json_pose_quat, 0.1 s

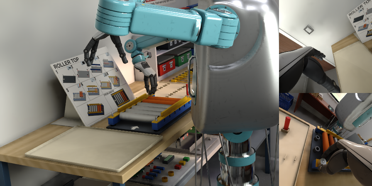R 369 -511 69, 0 0 -100, -63 78 0, 21, tips 15 28 125, 22 63 126, 4 63 125. L 412 89 336, 0 0 -100, -100 0 0, 96, tips 15 12 123, 21 -106 124, 4 -106 125. Base. Camera 53 1547 623, 17 -95 -26, -98 -16 -8
{"right": {"position": [0.369, -0.511, 0.069], "rotation": [0.001, -0.333, 0.943, 0.001], "gripper": 0.021, "thumb": [0.015, 0.028, 0.125], "index": [0.022, 0.063, 0.126], "middle": [0.004, 0.063, 0.125]}, "left": {"position": [0.412, 0.089, 0.336], "rotation": [0.000, -0.707, 0.707, 0.000], "gripper": 0.096, "thumb": [0.015, 0.012, 0.123], "index": [0.021, -0.106, 0.124], "middle": [0.004, -0.106, 0.125]}, "base": [0.000, 0.000, 0.000]}

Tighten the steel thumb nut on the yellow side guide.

{"right": {"rotation": [0.001, -0.228, 0.974, 0.001], "gripper": 0.003, "thumb": [0.017, 0.045, 0.119], "index": [0.021, 0.051, 0.122], "middle": [0.004, 0.060, 0.123]}}
